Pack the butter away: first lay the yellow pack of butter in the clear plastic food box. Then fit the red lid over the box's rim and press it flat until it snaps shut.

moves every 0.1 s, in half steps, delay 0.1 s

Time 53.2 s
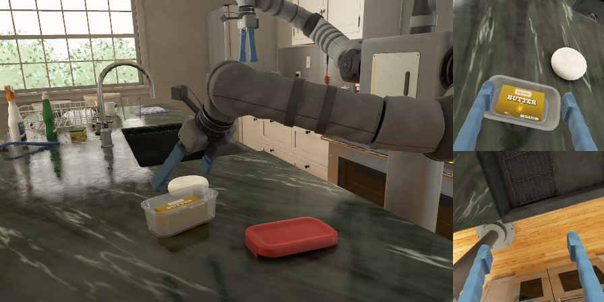C514 R523499610500600500474500596124e595465639 L479553425456577546567494574115e588521377

L597504454491440457500e542472458
L599508454490438459500
L601512455489436462500
L603516453487434464500
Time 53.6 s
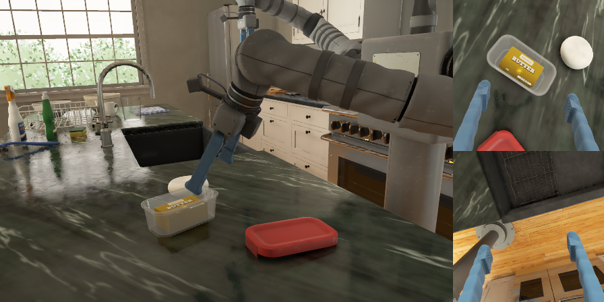C514 R523499610500600500474500596124e595465639 L495553418463589528534485593123e595517370

L609522451485432469500
L614532447483432472500
L616542447483436478500
L610550450484442482500
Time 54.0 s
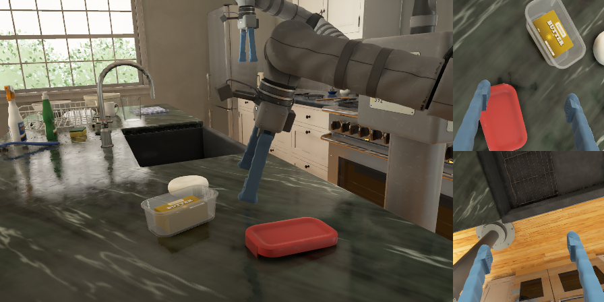C514 R523499610500600500474500596124e595465639 L514557409472596507493490599123e604514364

L594550457488452487500
L570540469491466490500
L540526482494480493500
L519512492
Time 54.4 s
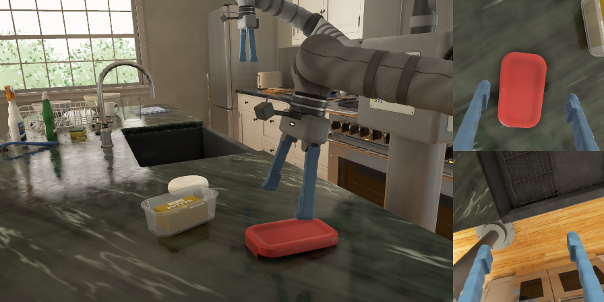C514 R523499610500600500474500596124e595465639 L529564403478597494466498594123e612515360

hold
hold
hold
L498520499
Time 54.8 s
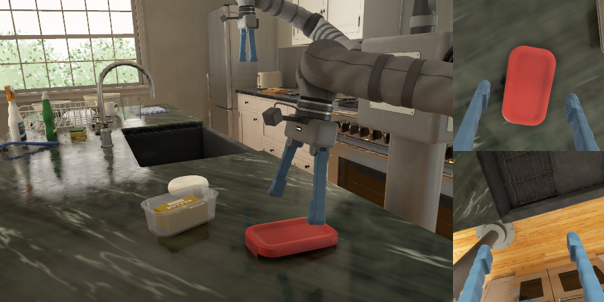C514 R523499610500600500474500596124e595465639 L530565402480598492464500593123e612515360

L496540499
L495560497498500501500
L493566498
L495560497499500502500
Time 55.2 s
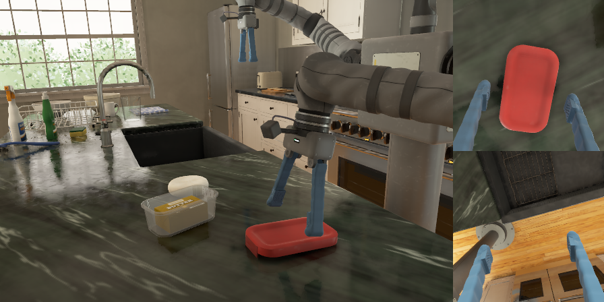C514 R523499610500600500474500596124e595465639 L530574402480598492464501593123e612519361

L495548497
L498530499
hold
hold
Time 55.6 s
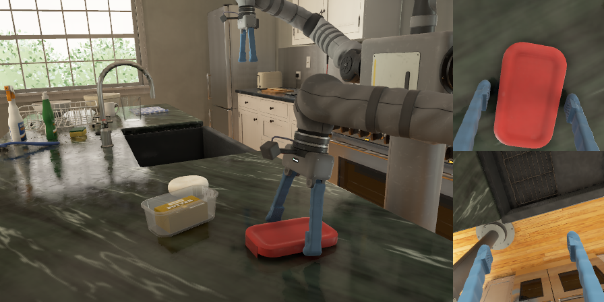C514 R523499610500600500474500596124e595465639 L529580401479597491464500593123e612522361

L498500501500500500460
L500500500500500500460
L500500500500500500460
L500498500500500500468
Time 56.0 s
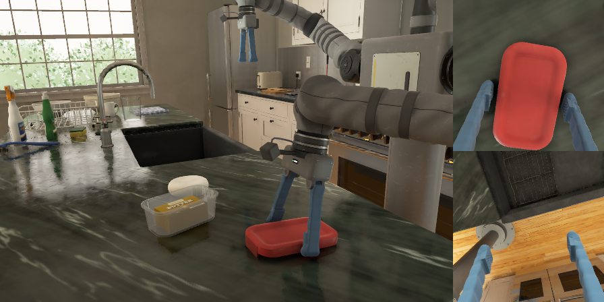C514 R523499610500600500474500596124e595465639 L529580401479597491464500593098e612522361

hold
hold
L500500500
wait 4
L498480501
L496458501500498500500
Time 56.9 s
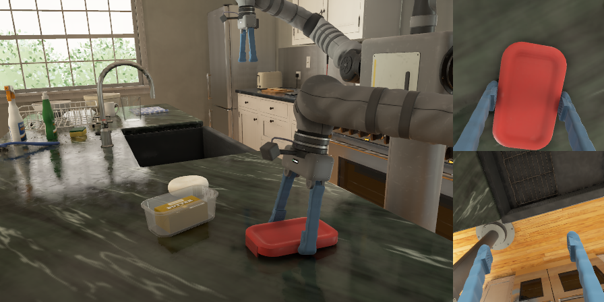C514 R523499610500600500474500596124e595465639 L529580401479597491464500593097e612521361

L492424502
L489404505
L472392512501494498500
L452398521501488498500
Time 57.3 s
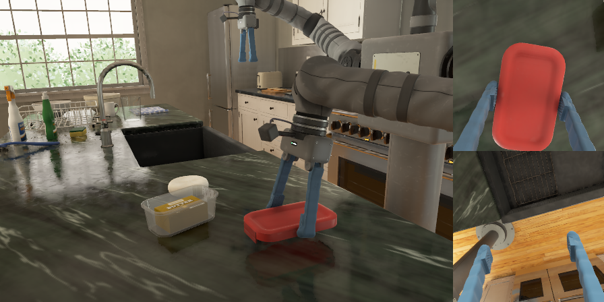C514 R523499610500600500474500596124e595465639 L527567402479597491463500593099e609514362

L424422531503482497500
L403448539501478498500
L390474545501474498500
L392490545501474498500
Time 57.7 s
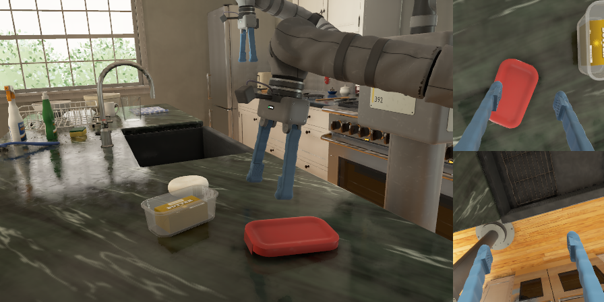C514 R523499610500600501474499596124e595465639 L514554407482598491453499588082e593508371

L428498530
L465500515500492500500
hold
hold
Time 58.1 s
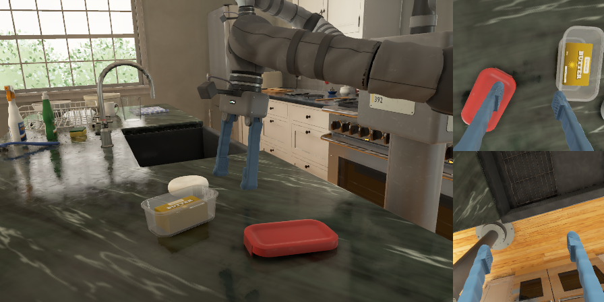C514 R523499610500600501474499596124e595465639 L503553412485598490445500583082e584506378

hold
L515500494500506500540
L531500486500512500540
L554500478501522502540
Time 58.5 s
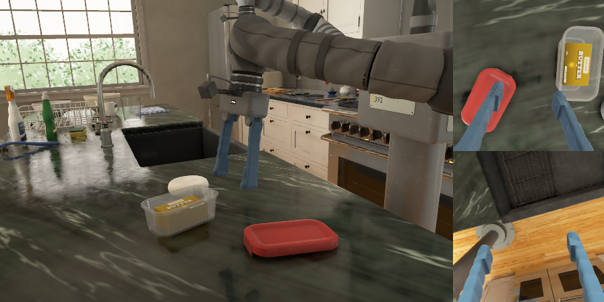C514 R523499610500600500474500596124e595465639 L505553411484598490447500585082e586506377

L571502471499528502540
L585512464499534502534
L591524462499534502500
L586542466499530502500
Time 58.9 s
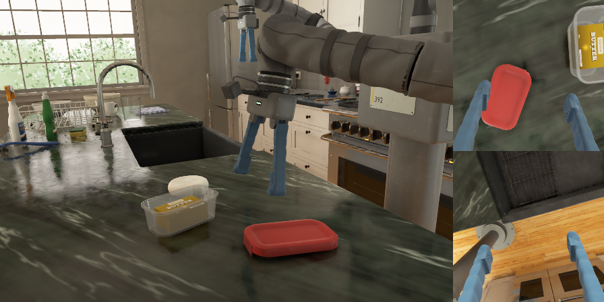C514 R523499610500600500474500596124e595465639 L518555406480598492464500593122e600508366

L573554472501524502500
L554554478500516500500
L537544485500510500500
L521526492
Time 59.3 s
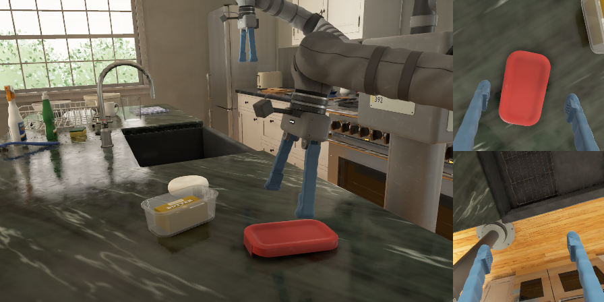C514 R523499610500600500474500596124e595465639 L529564401478597494475500597123e612513360

hold
hold
hold
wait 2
L498520499
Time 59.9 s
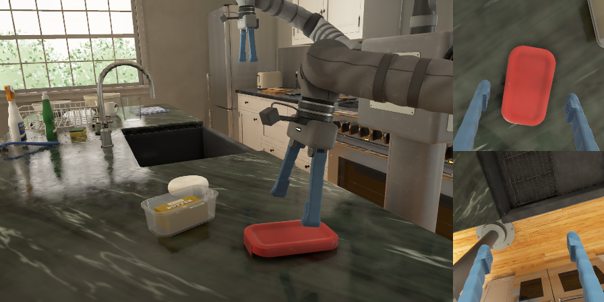C514 R523499610500600500474500596124e595465639 L530565401478597495475500597123e613514359

L496540499
L493560498
L493566498
L493560498
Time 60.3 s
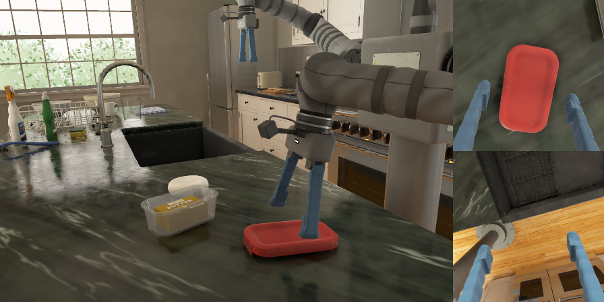C514 R523499610500600500474500596124e595465639 L529573401478598495475500597123e613518360

L494550500
L496530501
hold
L500504500
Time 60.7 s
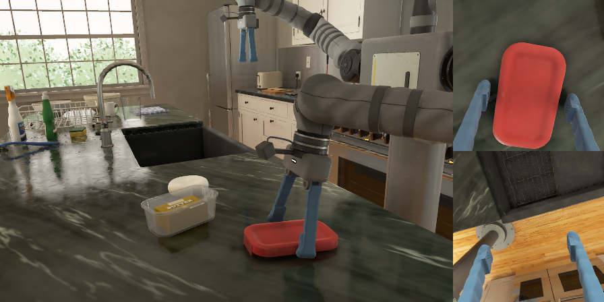C514 R523499610500600500474500596124e595465639 L528580401478597495475500597123e613521360

L500502500500502500460
L500500500500500500460
L500500500500500500460
L500500500500500500460
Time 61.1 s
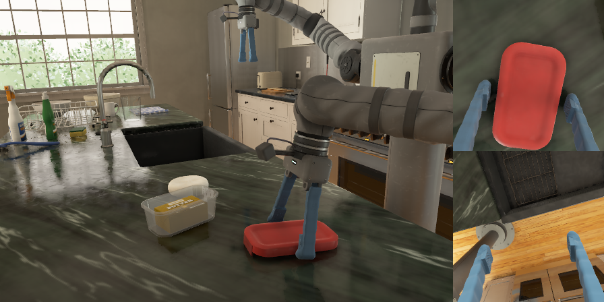C514 R523499610500600500474500596124e595465639 L528580401478597495475500597103e613521360

hold
hold
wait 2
L500480500
L496456501
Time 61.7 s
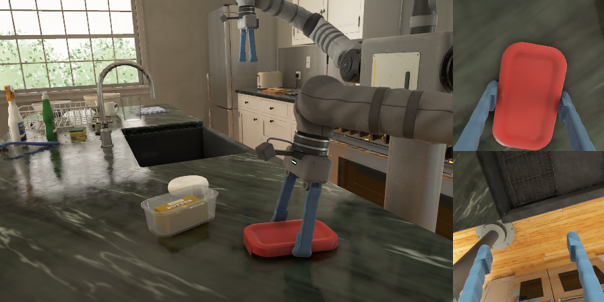C514 R523499610500600500474500596124e595465639 L528580401478597495476500597097e613521360

L492424502500498500500
L487404506499496498500
L472394512499490498500
L452396521501484498500
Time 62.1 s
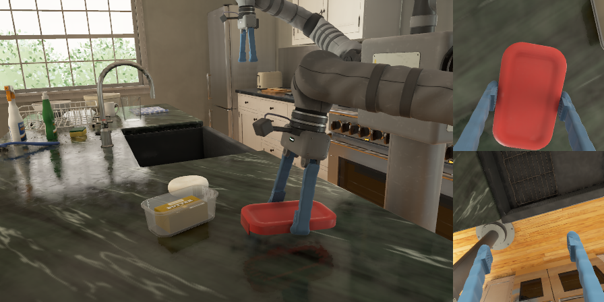C514 R523499610500600500474500596124e595465639 L526565401479597494474500596097e610514361

L426420532503476497500
L404448543503468495500
L391476549501464496500
L386490551501462498500
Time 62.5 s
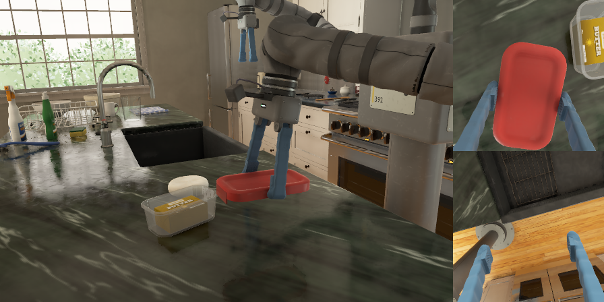C514 R523499610500600501474499596124e595465639 L511554408483598493458499591097e593507371

L387496548499464498500
L395500546500466500500
L413500536500472500500
L435500528501478502500e450486565
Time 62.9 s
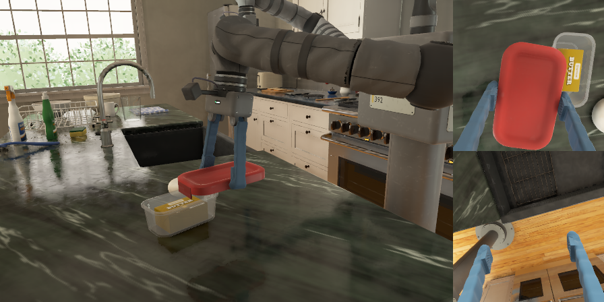C514 R523499610500600501474499596124e595465639 L493553416487599490440500580097e576504388

L463502515e474488537
L481502508499494502500
L494500502
L499500498
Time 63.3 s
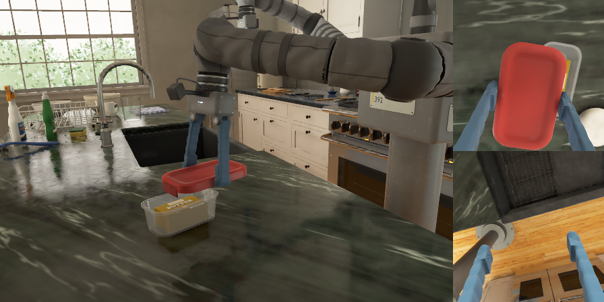C514 R523499610500600500474500596124e595465639 L488554418487599489435500576097e573503392

hold
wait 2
L485506506501500502500
L469512515501500504500
L448522528502500508500
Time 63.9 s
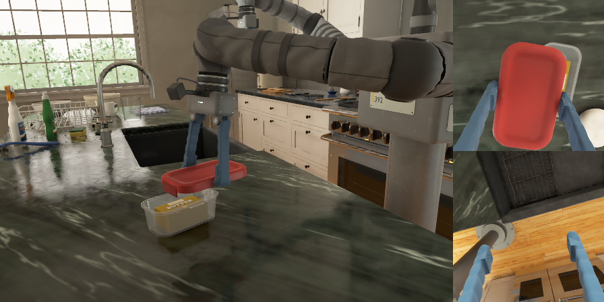C514 R523499610500600500474500596124e595465639 L487554418486598489435499576097e572503394

L435530534503500511500
L439540533503502511500
L451546525503502510500
L471544515
